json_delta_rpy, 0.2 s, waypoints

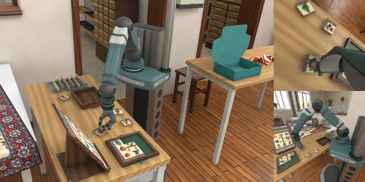R 549 152 39, 49 -35 -80, -65 46 -60, 0, tips 51 50 117, 20 42 117, 5 41 112. Base. Camera 1399 936 864, -74 -49 -46, -58 82 5

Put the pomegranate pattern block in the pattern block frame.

{"arm": {"position": {"x": 0.2, "y": 0.2, "z": -10.9}, "index": {"index_x": 0.0, "index_y": 0.4, "index_z": 0.4}}}
